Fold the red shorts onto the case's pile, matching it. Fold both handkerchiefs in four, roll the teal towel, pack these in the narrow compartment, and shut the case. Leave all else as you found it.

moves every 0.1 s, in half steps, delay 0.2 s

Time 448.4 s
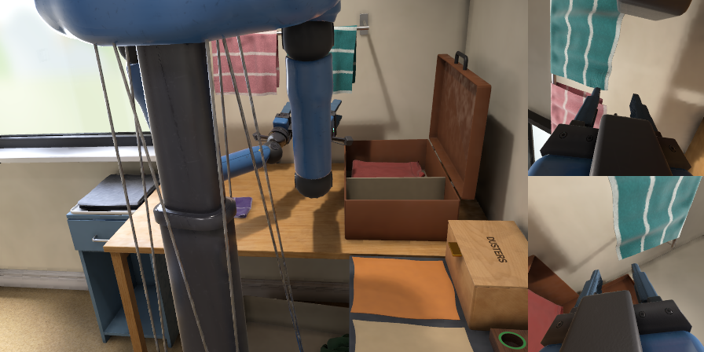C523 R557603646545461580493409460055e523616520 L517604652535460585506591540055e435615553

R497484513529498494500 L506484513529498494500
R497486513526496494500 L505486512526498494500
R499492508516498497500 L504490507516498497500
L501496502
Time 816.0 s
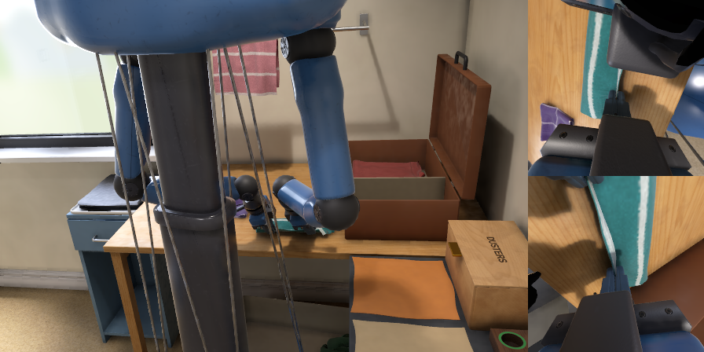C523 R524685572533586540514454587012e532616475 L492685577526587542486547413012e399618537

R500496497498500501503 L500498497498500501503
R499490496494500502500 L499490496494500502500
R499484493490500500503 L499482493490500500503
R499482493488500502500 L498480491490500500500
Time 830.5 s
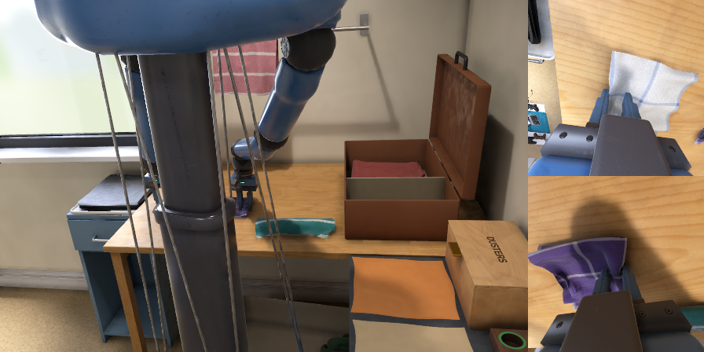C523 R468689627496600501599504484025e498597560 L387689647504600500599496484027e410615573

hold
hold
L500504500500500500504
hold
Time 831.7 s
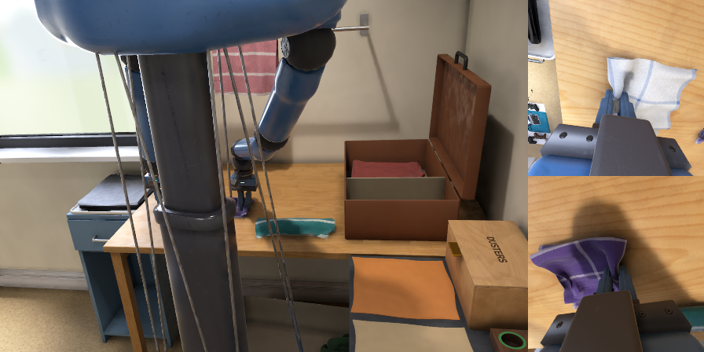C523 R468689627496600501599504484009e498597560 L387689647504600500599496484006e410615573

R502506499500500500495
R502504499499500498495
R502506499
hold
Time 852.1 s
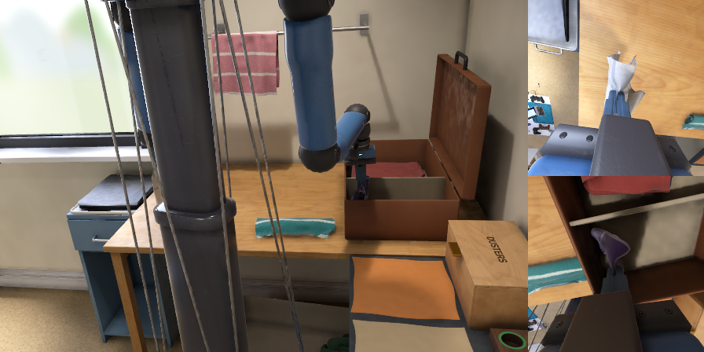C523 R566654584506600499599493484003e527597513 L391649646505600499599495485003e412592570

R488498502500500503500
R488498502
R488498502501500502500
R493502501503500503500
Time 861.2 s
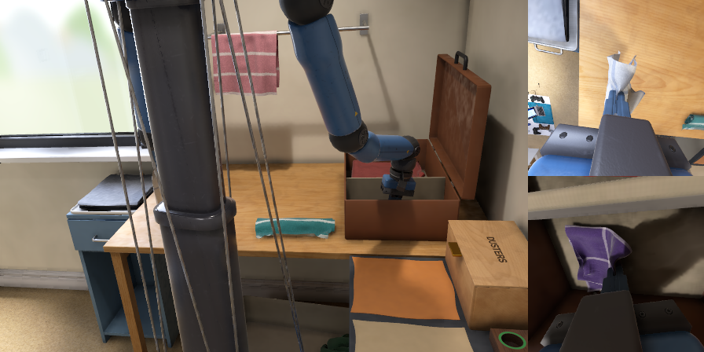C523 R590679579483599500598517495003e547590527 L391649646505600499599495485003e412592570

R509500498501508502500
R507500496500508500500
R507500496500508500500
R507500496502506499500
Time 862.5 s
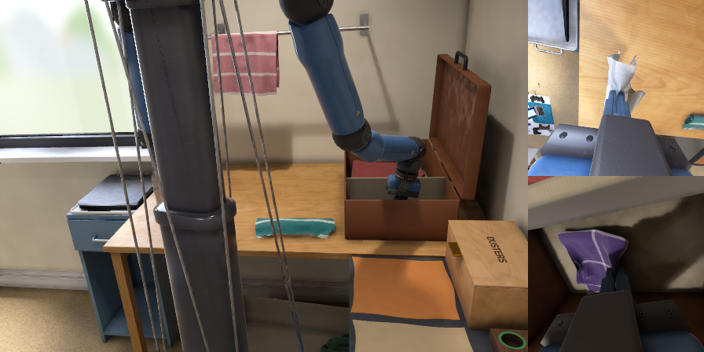C523 R593680578483599502598517486019e549590527 L391649646505600499599495485003e412592570

R504498499500500500507
R504500499
R504498499
R504486499500500497500
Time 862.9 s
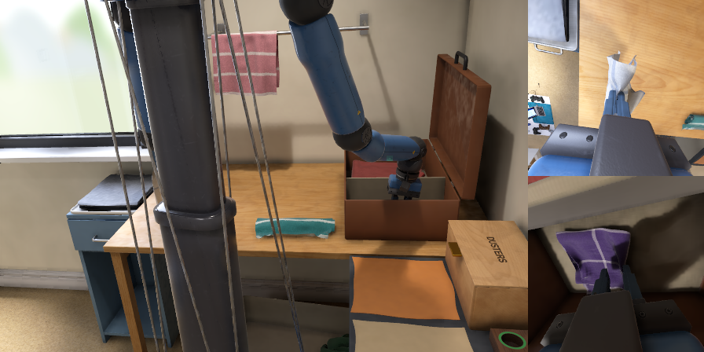C523 R594680578483599502598517486026e550589528 L391649646505600499599495485003e412592570

R504474499499500496503
R504468499499502496500
R507468499501502494500
R506470498499502493500
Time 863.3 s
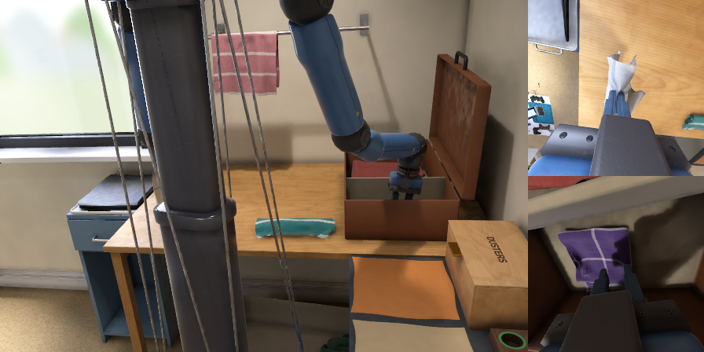C523 R595675578486599502598515485029e548591526 L391649646505600499599495485003e412592570

R506468498498502494500
R506460498498500491500
R503454497498500488500
R502450499497500487500
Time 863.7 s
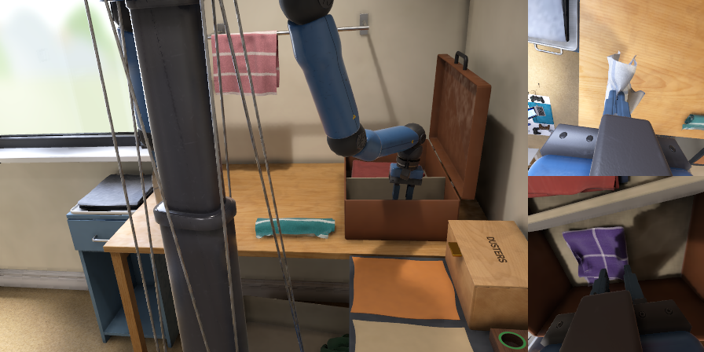C523 R597666577493600501598507484029e544592523 L391649646505600499599495485003e412592570

R502448499497500487500
R502450499497500487500
R503450497497500487500
R503450497497500487500
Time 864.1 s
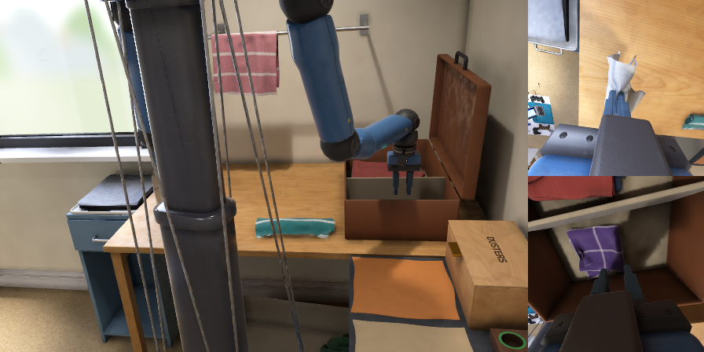C523 R597656577502600499599498484029e540594521 L391649646505600499599495485003e412592570

R503454497498500488500
R502472499499500493500
hold
hold
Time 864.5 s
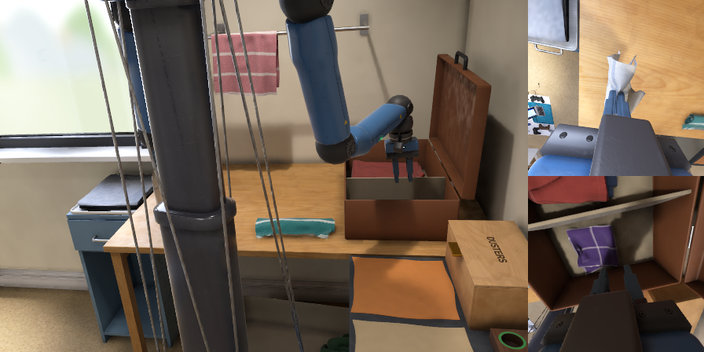C523 R598647576510599498598490484029e537595519 L391649646505600499599495485003e412592570

hold
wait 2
R506486492499500493500 L525486495
R511472485498500488500 L549474490
R512470480497500487500 L559472487
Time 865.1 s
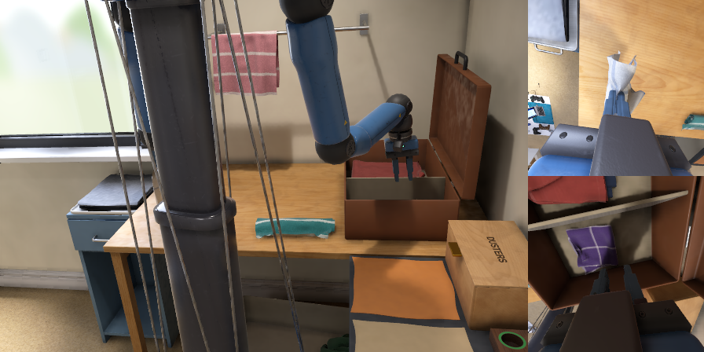C523 R598647576511599498598489484029e537595519 L392649646505600499599495485003e413593569

R513470479497498487500 L561472489499500498500
R513472479498498488500 L562472490
R514474476498500488500 L559474490500500497500
R514478470498500488500 L561478489499502496500
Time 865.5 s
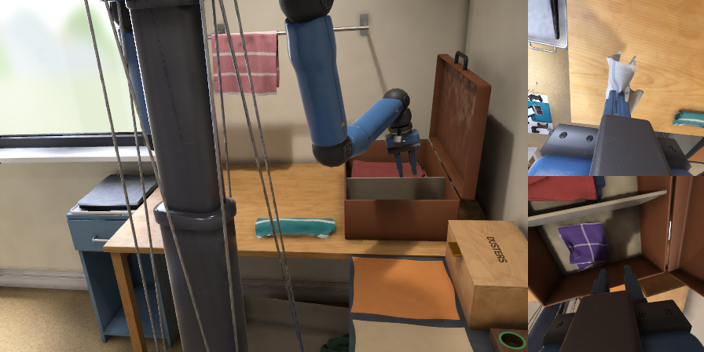C523 R601640572521598497597479485029e534596516 L405642644505600499599495485003e417594566

R515480464498500491500 L562480490498502494500
R515482462499500493500 L562480490498500494500
R515486459499500493500 L564482489499498496500
R515488456499500493500 L564484489501500494500
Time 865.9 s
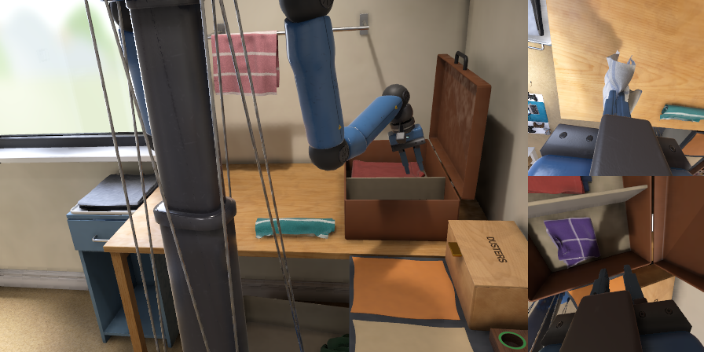C523 R604635565528596496595472485029e532596513 L419637642508600499598492484003e420595564

R515486456498500494500 L564484489499500493500
R514486454498500494500 L564482489499500493500
R515486456499500493500 L564484489499500493500
R513488456499500493500 L564484489499500493500
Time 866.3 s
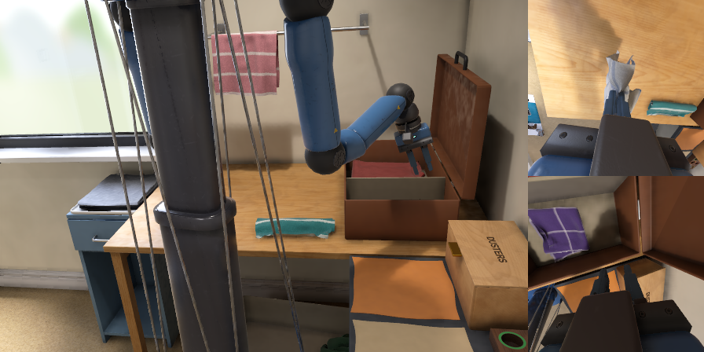C523 R607632556533594495593467486029e529597508 L433634639512599498598488485003e423595563

R513488456498500494500 L561484489498500494500
R511488454498502494500 L564482489498500494500
R510488455498502494500 L564482489499500493500
R509490454498500494500 L564484489499500493500
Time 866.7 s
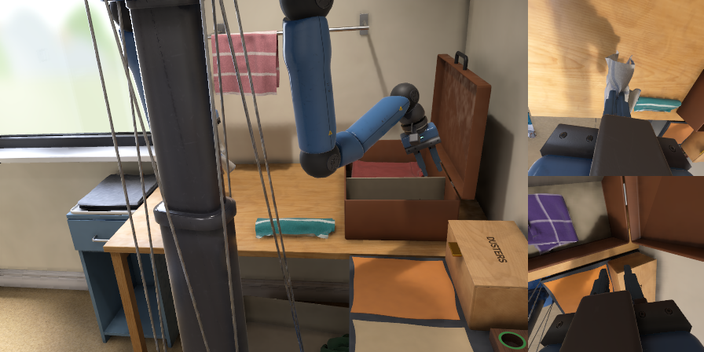C523 R610629546537593494592463486029e525597505 L447630637516599497597484485003e425595563

R507490452501500494500 L562484487499500493500
R506490454501500494500 L561484486499500493500
R506490454498500494500 L563486485499500493500
R506490454498500494500 L563486482498500494500
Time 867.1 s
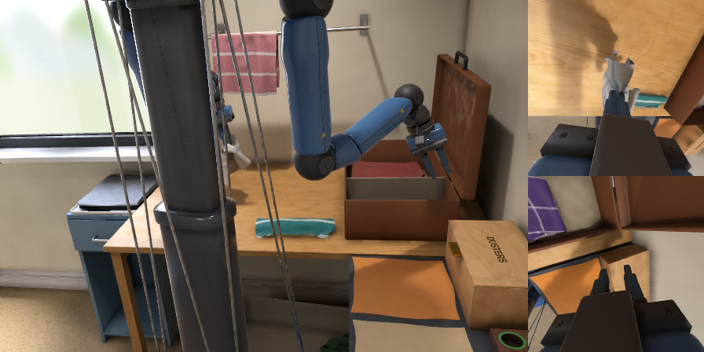C523 R612627536541591494590459486029e521597502 L461627634520598497597479485003e428595563

R506492454499500496500 L563486482498500494500
R506492454499500496500 L563486482499500493500
R505490456498500494500 L561488483499500493500
R501494473 L560486481499500493500
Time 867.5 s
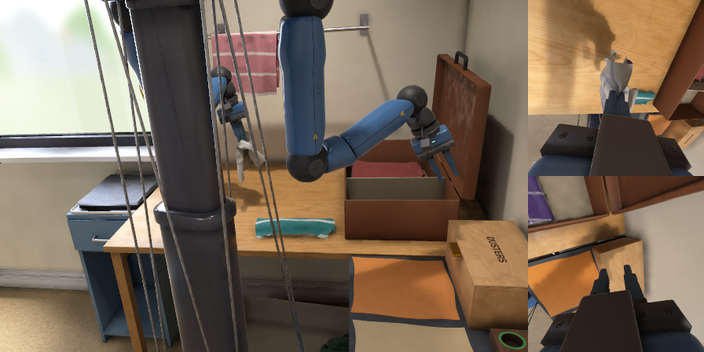C523 R614625526544589493588455486029e517597501 L475624631525597496596475485003e431594564

R501498492 L562486480499500493500
L563486482499500493500
L563488482498500494500
L563488482498500494500
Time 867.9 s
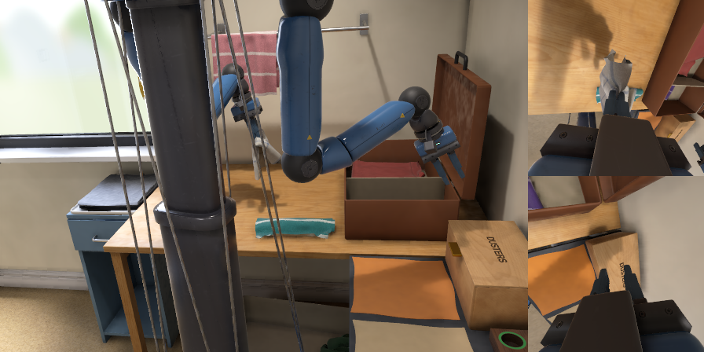C523 R614624521546588493587453487029e515597501 L489621627529595496594470485003e435593565

L562486480499500493500
L560486479499500493500
L562486477
L563486476499500496500
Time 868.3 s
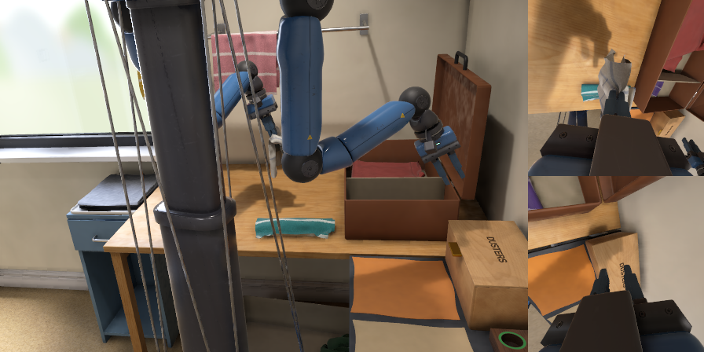C523 R614624521546588492587453487029e515597501 L502618623534594495593466485003e439592566

L562488475499500493500
L564488473499500493500
L562486472499500496500
L561488470499500496500
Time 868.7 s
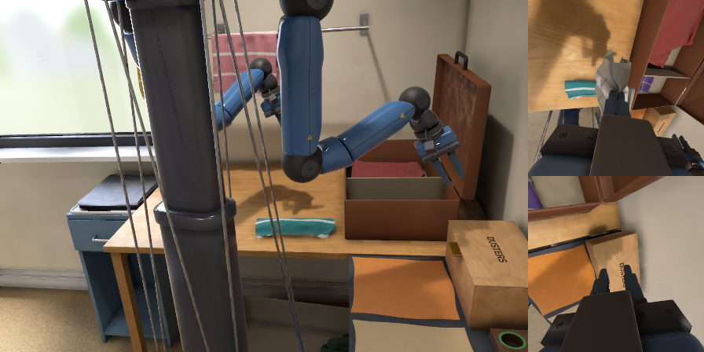C523 R614624521546588492587453487029e515597501 L516616617537593494592462486003e445591566

L564488470499500493500
L564488470
L563488469499500496500
L561488470498500494500
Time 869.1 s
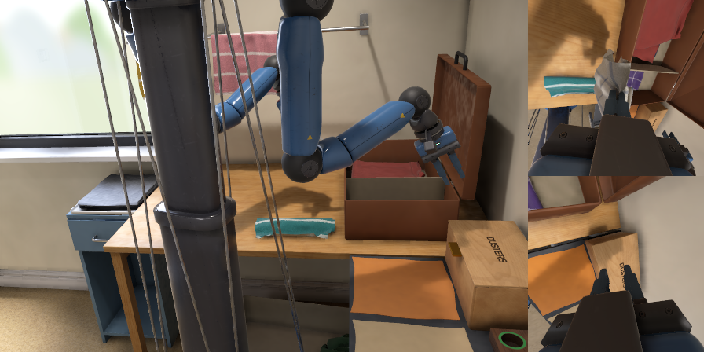C523 R614624521546588492587453487029e515597501 L531613611540591494590459486003e451589567

L564488470499500493500
L564486470
L563486469499500496500
L563488469499500493500
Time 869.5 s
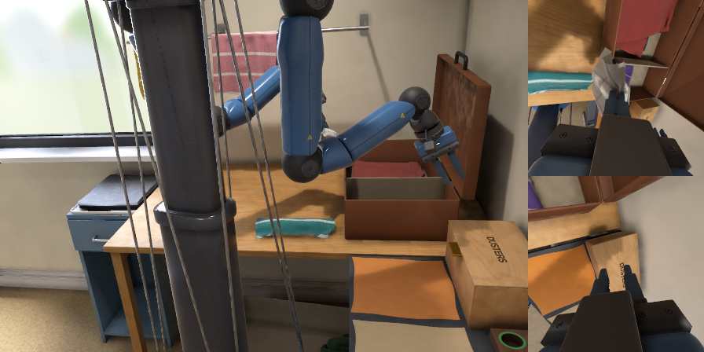C523 R614624521546588492587453487029e515597501 L545611604543590493589456486003e459586566

L563488469499500493500
L561488467498500494500
L561488467499500493500
L561488467499500493500
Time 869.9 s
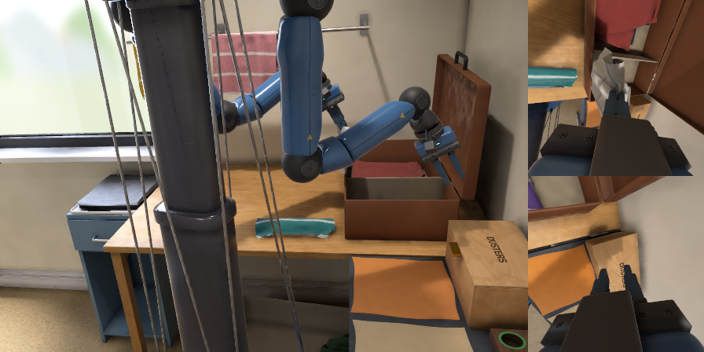C523 R614624521546588492587453487029e515597501 L559608598547588492587453486003e466582566

L561488467
L561488467499500496500
L560490469499500493500
L558492473499500493500
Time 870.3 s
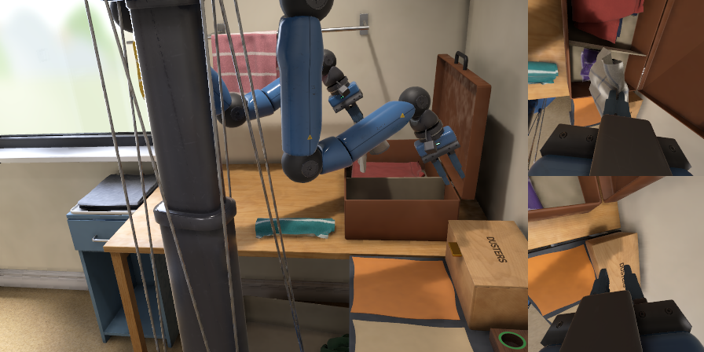C523 R614624521546588492587453487029e515597501 L573605591550586492585449487003e474577564

L555492475499500493500
L553492479
L553494479501500494500
L554496481501500494500
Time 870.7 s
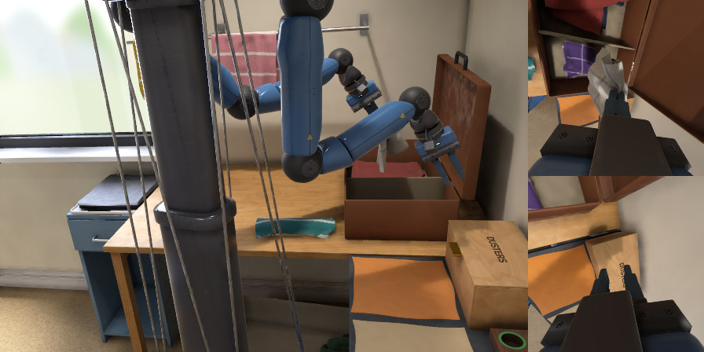C523 R614624521546588492587453487029e515597501 L586604585554584491583446487003e482571563

L553496479498500494500
L553496479498500494500
L549496480499500496500
L529496489500500497500
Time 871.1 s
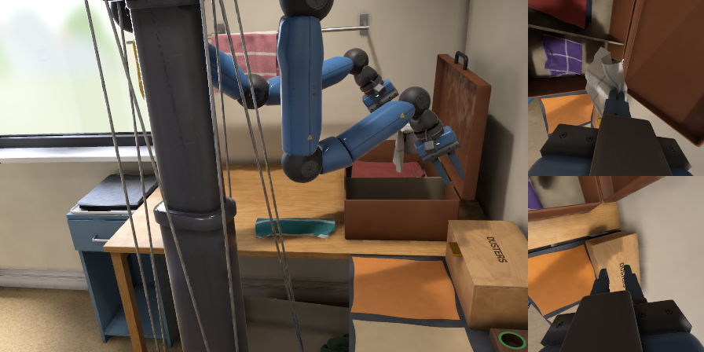C523 R614624521546588492587453487029e515597501 L598603580557582491581443487003e490563562

hold
hold
hold
hold
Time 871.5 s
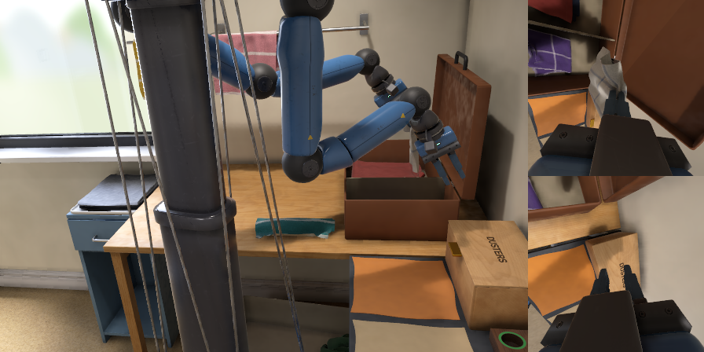C523 R614624521546588492587453487029e515597501 L603603578558581491580441487003e492560562

hold
hold
hold
hold
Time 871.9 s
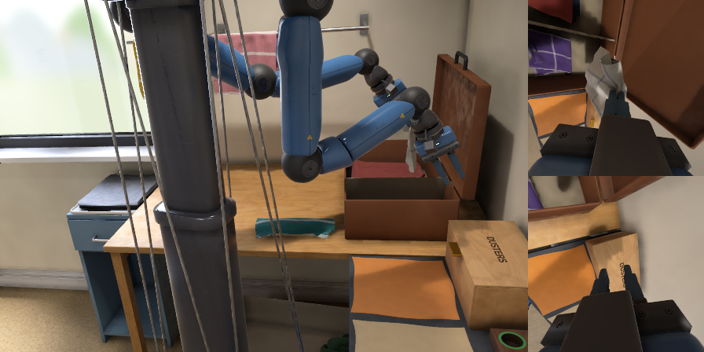C523 R614624521546588492587453487029e515597501 L603603578558581491580441487003e492560562

L499498498
hold
hold
L500500500
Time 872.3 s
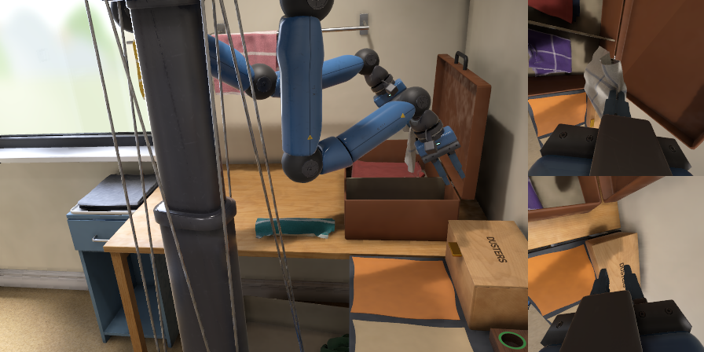C523 R614624521546588492587453487029e515597501 L603603578558581491580441487003e492560562

hold
hold
hold
hold
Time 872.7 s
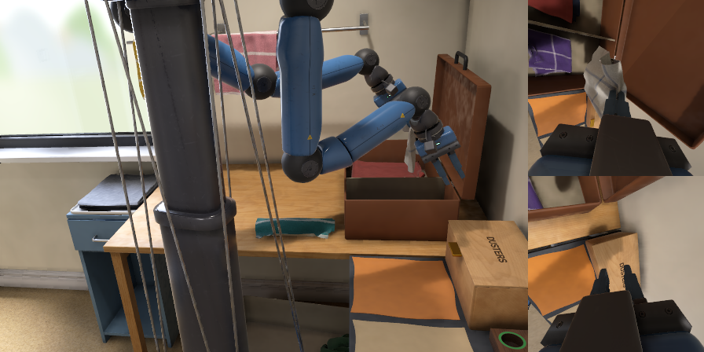C523 R614624521546588492587453487029e515597501 L603603578558581491580441487003e492560562

hold
hold
hold
hold
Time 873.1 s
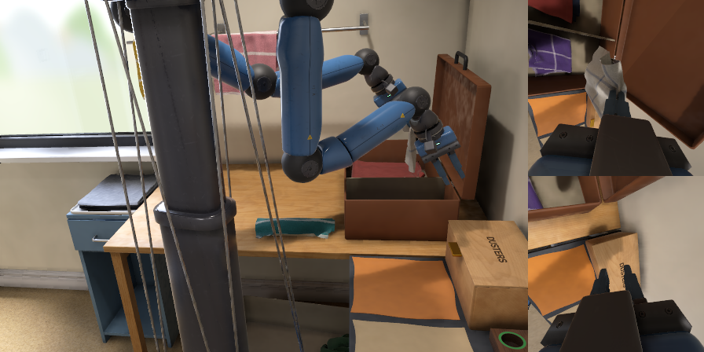C523 R614624521546588492587453487029e515597501 L603603578558581491580441487003e492560562

hold
hold
hold
hold
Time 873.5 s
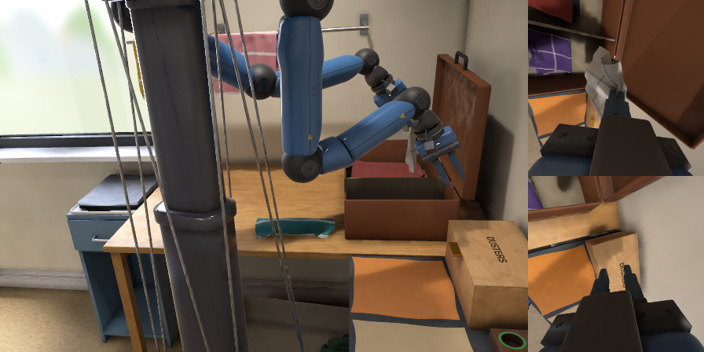C523 R614624521546588492587453487029e515597501 L603603578558581491580441487003e492560562

R504474499499500493500 L504494499500500497500
R509450498499500483500 L509490498
R510440497497500481500 L512486498500500497500
R510440497497500481500 L512488498499500496500
R512442498497500481500 L510488497
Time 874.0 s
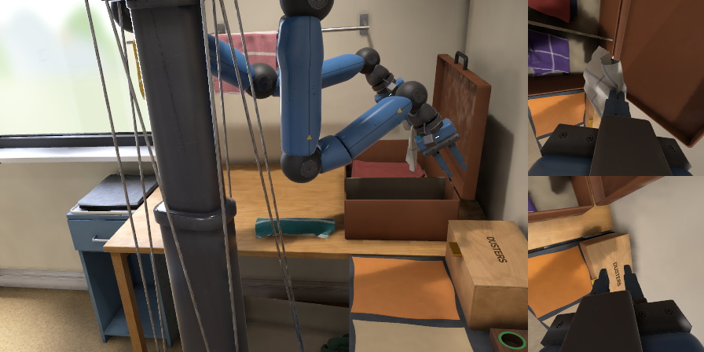C523 R616616520554584492583445487029e515597500 L605601578559580491579440487003e493558562

R512444498496500483500 L510488497499500496500
R512442498496502483500 L513486497
R512442498497500481500 L512488498500500497500
R512440498497500481500 L512488498500500497500
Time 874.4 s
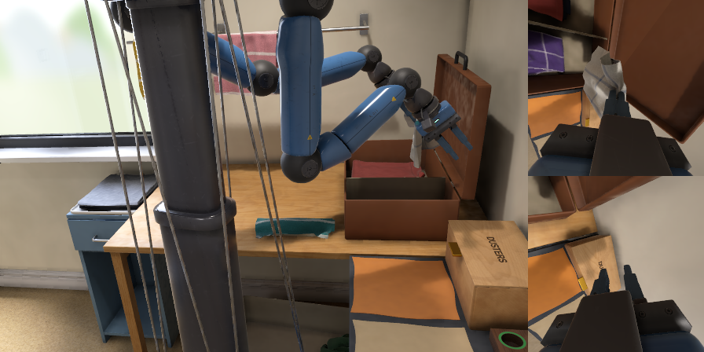C523 R619601520567574489573433488029e515597500 L608598578561578490577438487003e494557562

R510440497497500481500 L510488497499500496500
R510442497497500481500 L510486497
R509446498497500484500 L509488498500500497500
R506464501500500490500 L507494499
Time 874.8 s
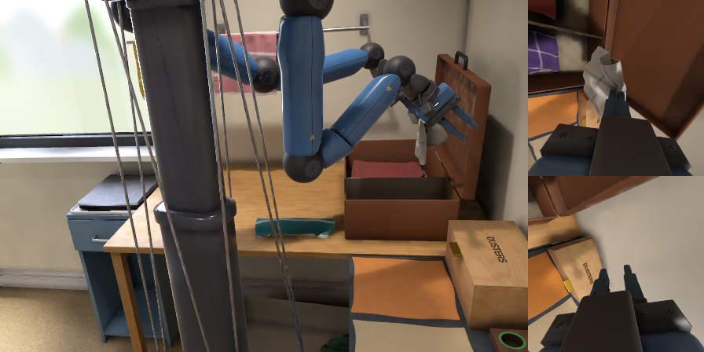C523 R621590519575565488564424490029e516597500 L610596577563577490576436488003e496555562

hold
L500498500
hold
R499500498
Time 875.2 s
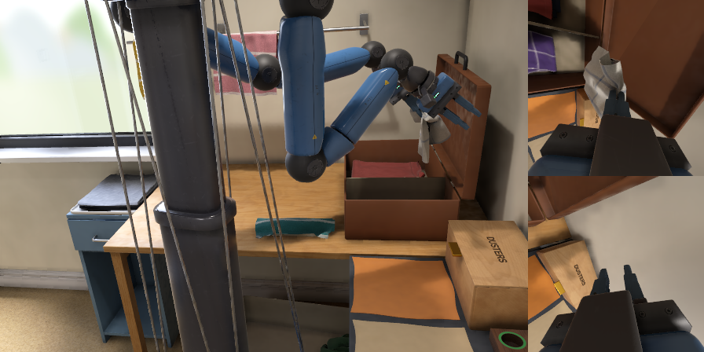C523 R622585520578562488561421490029e518597501 L611595577563577490576436487003e496554562

hold
hold
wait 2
L500500500
hold
